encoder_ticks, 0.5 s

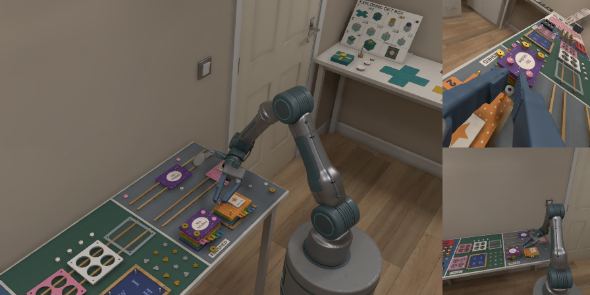R joints 32 32 116 55 81 18, 461 -29 897, 8 90 -43, 99 -1 15, 13. Torso joints 58. Base. Camera 90 1227 2148, 22 -76 -61, -95 -31 4
2406,2417,3371,2672,2965,2258,13,58,0,0,2048

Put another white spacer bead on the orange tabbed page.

2407,2430,3371,2673,2957,2246,10,58,0,0,2048
